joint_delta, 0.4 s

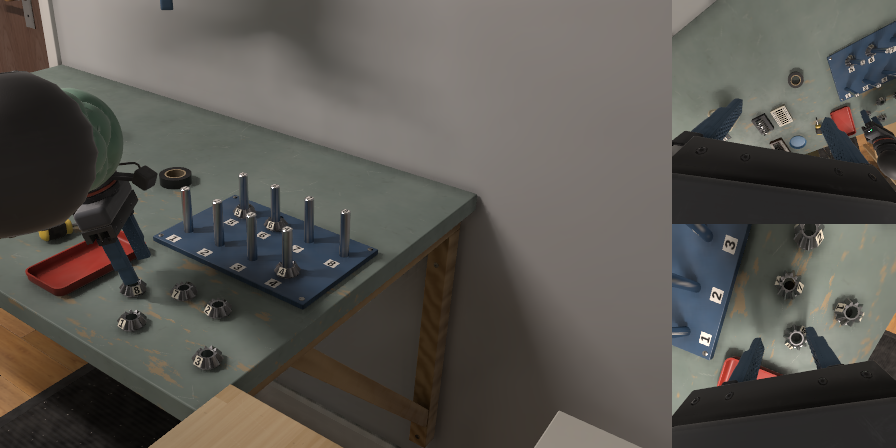R joints 106 21 -111 121 -103 77 -63, 622 52 40, 31 -8 -95, -26 -97 0, 59. L joints -24 128 30 102 124 -83 28, 703 456 344, 0 0 -100, 0 -100 0, 110. Torso joints 583. Camera 688 -911 625, 21 85 -48, 97 -23 3

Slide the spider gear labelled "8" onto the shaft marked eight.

R484502487504478496513500 L500500500500500500500500
